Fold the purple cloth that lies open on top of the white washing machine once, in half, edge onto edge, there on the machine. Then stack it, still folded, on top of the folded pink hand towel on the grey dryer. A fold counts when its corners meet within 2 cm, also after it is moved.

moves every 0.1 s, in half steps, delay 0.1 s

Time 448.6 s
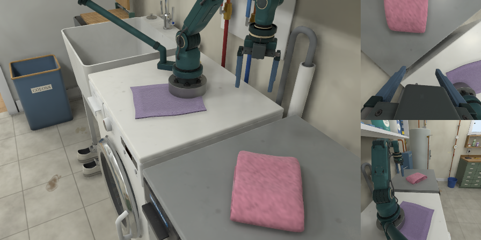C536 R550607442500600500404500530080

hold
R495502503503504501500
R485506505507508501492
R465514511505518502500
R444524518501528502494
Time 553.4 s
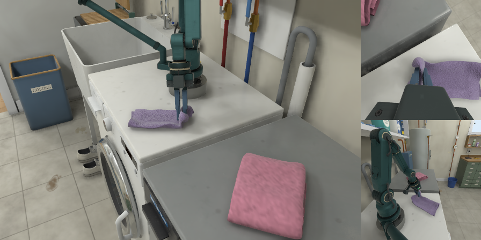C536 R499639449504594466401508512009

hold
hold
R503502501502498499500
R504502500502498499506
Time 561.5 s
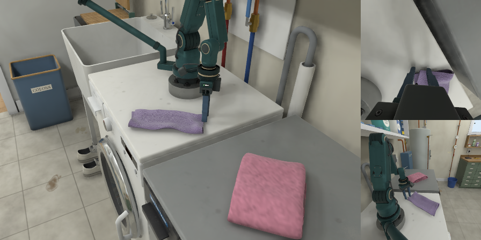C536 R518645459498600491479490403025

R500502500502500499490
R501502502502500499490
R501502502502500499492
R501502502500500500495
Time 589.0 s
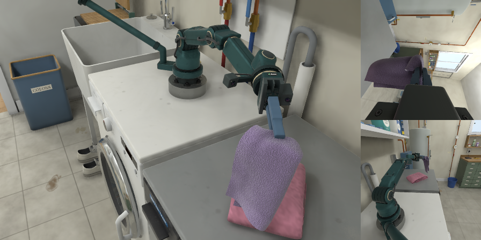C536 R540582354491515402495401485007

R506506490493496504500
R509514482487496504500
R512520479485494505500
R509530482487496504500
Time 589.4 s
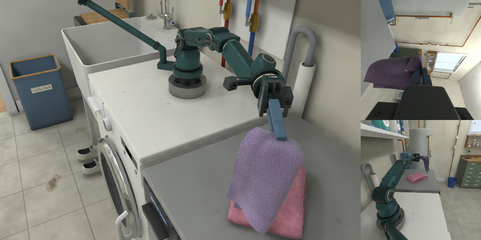C536 R541583352492512401496401488007

R507536488493496504500
R507540501502498499500
R510536515512500496500
R514530533520500495500
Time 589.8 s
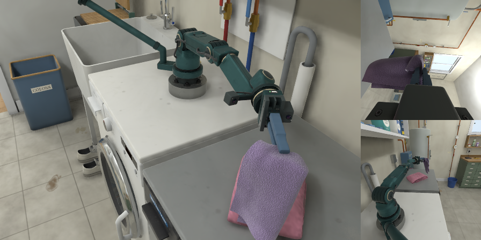C536 R542589350494507400498400493007

R517524547527502491500
R519524557533502490500
R519526562537504489500
R521534565539502489500
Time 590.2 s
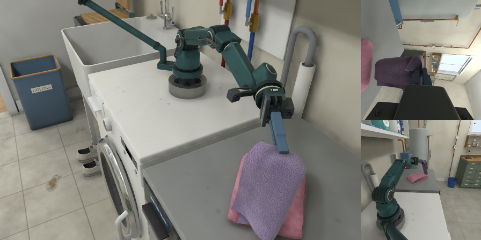C536 R545594357494521402494402479007

R519540566539502489500
R519544566541502489500
R519546566541502489500
R520550564543502488500
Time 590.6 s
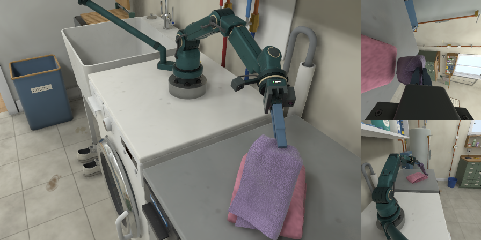C536 R549600368495543410487410458007

R519552562543502488500
R518554556540500487500
R519556553540498487500
R517556547539498488500
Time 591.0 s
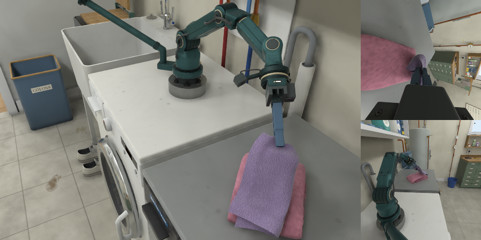C536 R552609379499566425480426436007

R516554546538498486500
R515550539533498486500
R513546536531498487500
R512542530528498489500
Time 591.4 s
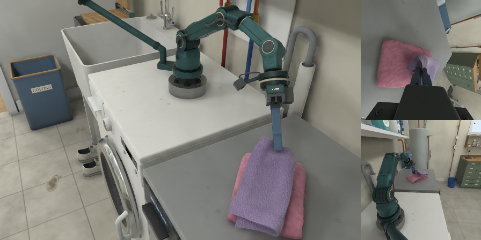C536 R555618387505580440476442422007

R511538526523498489500
R507532519520498490500
R504524513514498493500
hold
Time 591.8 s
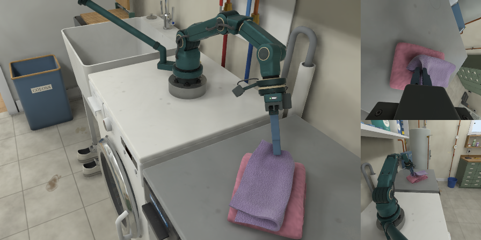C536 R557624390511586450474454415007

hold
R499502503502500499500
hold
hold
R501498502
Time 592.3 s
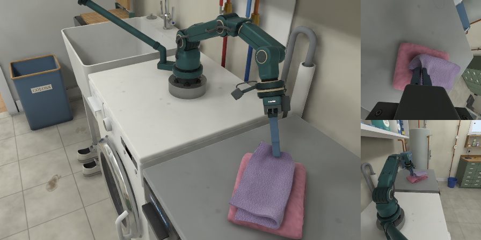C536 R557626391513587453473458413007

R501494502501502502500
R502488504
R503484505502502504500
R504482507504502503500
R504480507504502503500
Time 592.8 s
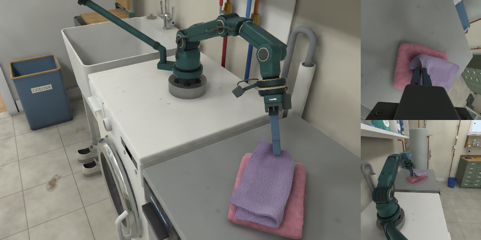C536 R557624392511588453473457414007

R501484506
R502488504501502502500
hold
R501498502
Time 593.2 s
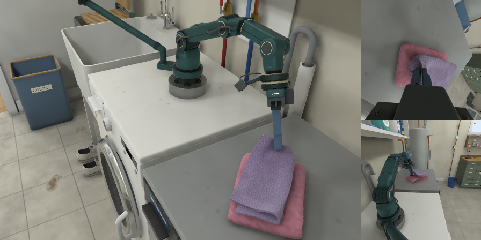C536 R558621393510588454473458413007

hold
hold
hold
R499504498
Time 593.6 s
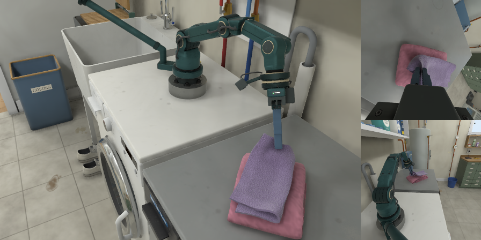C536 R558621393509588454473458413007

R499508498499498498500
R498516496498498496500
R497522495497496495500
R496524491
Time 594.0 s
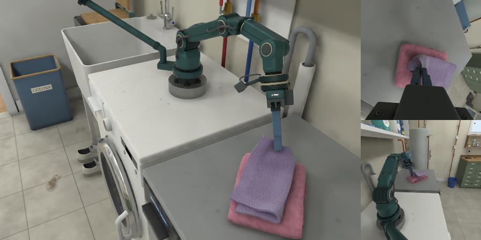C536 R558622393510588454473458414007

R496522488498498496500
R497518486496498497500
R497516486495498498500
R496514487
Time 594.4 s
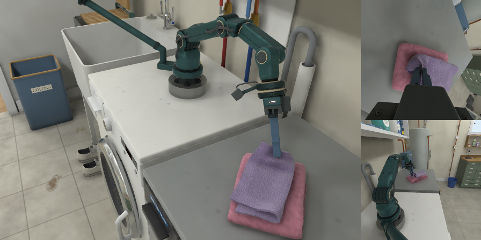C536 R557626390513587452473456414007

R495510489496500500500
R495508494
R497506499500500500500
R498504501
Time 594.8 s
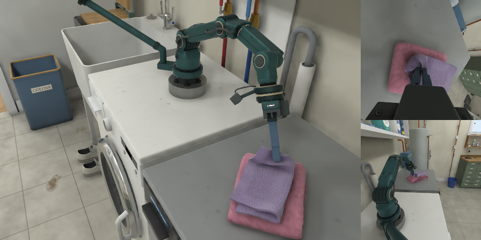C536 R557627389514585449474454415007

hold
hold
R500498504
R499494507502502504500
R501486511504504504500
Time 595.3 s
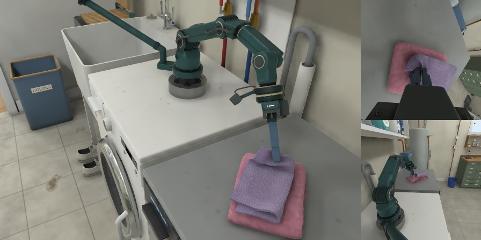C536 R557627388514585450474454415007

R501480515505504506500
R503476516508504503500
R505478520509502500500
R508482521510500497500
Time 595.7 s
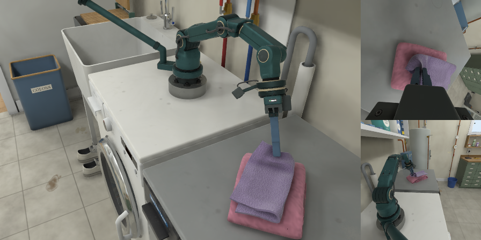C536 R557624391510587452473456414007

R509488522510498497500
R507492523512500496500
R506498522512500496500
R504502518510500497500
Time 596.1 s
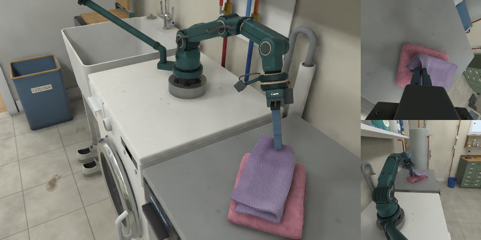C536 R558621394512589457473461412007

R504502513508500498500
hold
hold
hold
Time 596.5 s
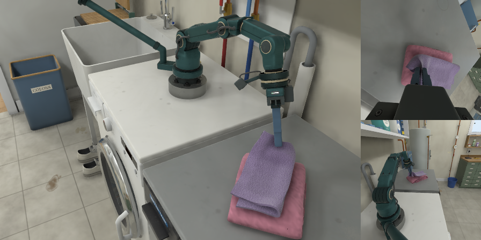C536 R559621397513591461472466410007

hold
R499500503502500499503
R501500506505500497517
R503502510507500496500
R504504512509498496508
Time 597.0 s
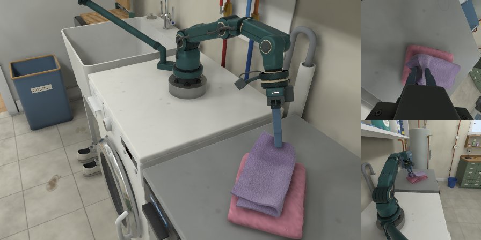C536 R559621397513592462472467410024

R504504512509498496500
R502504513510500497508
R502506513510500497500
R502508513510500497504
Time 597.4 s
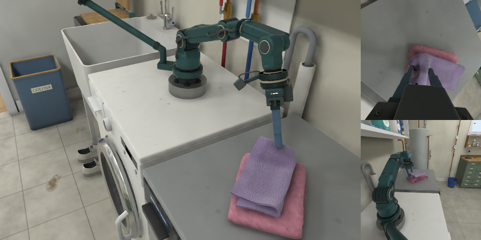C536 R559622399516593467472472408040

R503506510
R502504508505500497500
hold
hold
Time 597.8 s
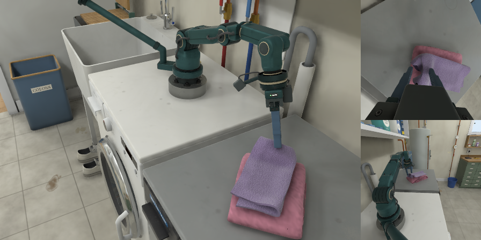C536 R560623401517594472471477407044

hold
hold
R500490500498502496500
R499478503498506492503
R494464505499516480500
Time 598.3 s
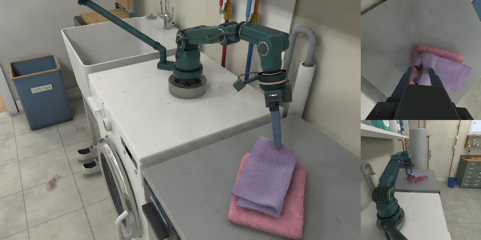C536 R560623401518594472471478407044

R491456509503526470506
R487458511507538456500
R487466513515548448504
R485476514518554442500
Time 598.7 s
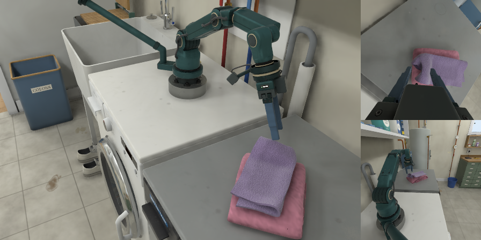C536 R559616402528591470456484412051

R483482515523556442500
R483488515525558443500
R483494515531558445500
R486498516536560447500
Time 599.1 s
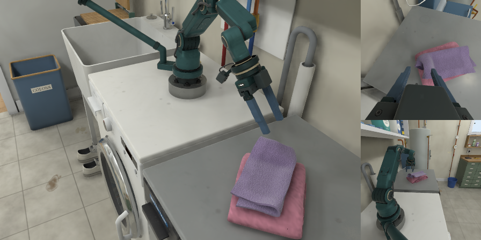C536 R556612405550580467427519434055

R487502515539558447500
R489502514540558449500
R487504513540558449500
R487504513540556449500
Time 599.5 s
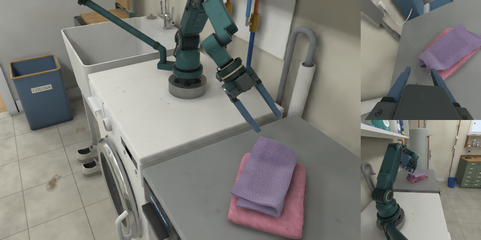C536 R554613407561571465421550465055

R487506513541554448500
R488508512543552447500
R490510512548550447500
R490512512549548447500
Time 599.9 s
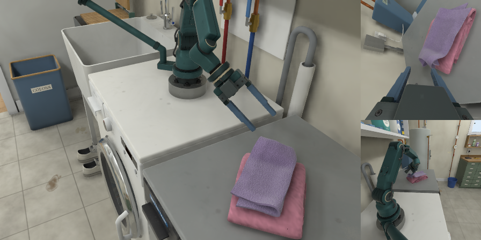C536 R551613410568561459436576505055

R490514512549548447500
R490514512549548447500
R490514512547548446500
R492514511547546446500
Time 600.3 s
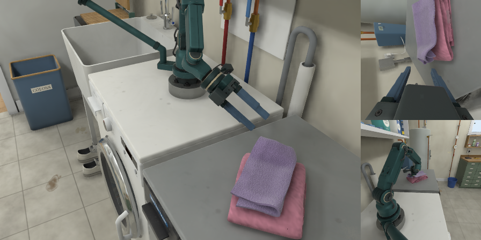C536 R550616412574550455469584544055

R491516509549546445500
R493516508548544443500
R492518506547544441500
R495520507545544442500
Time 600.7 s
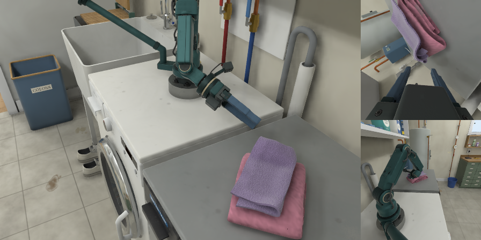C536 R548619413575538446517568571055

R496522504545544442500
R497524504545544442500
R498524501541542444500
R501528497536538447500
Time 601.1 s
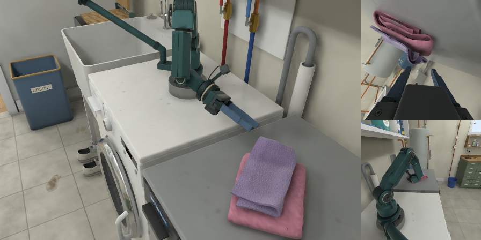C536 R547622414571530437551539576055

R504530494530532452500
R505528493522524463500
R505522493514516475500
R503514496507510488500
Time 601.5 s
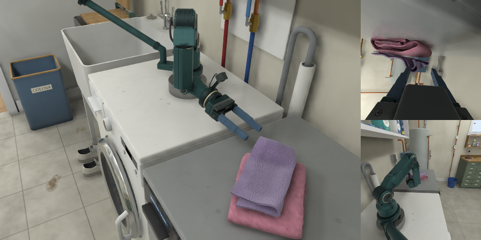C536 R548627413565522427574504567055

R502506499
hold
hold
hold
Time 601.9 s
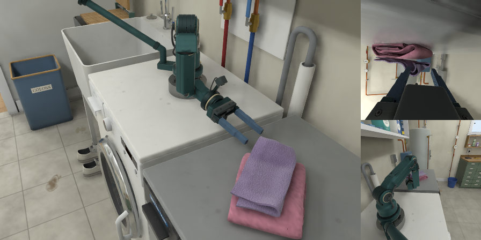C536 R548628413563521425576500565055

R504500496
R510500488
R517500480500498500500
R521500474
R524500472
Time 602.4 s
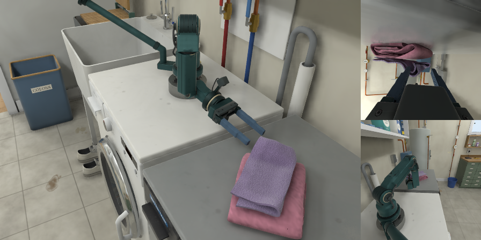C536 R549628411563521426576500565055

R527500473
R526500480499498498500
R526500489499496498500
R524498499499492498500
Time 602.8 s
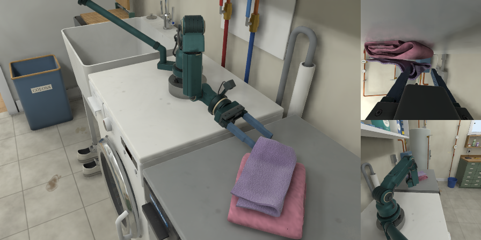C536 R554628407564521426576500565055

R521498507500488500500
R520500513500484500500
R518500518500480500500
R519500520500478500500
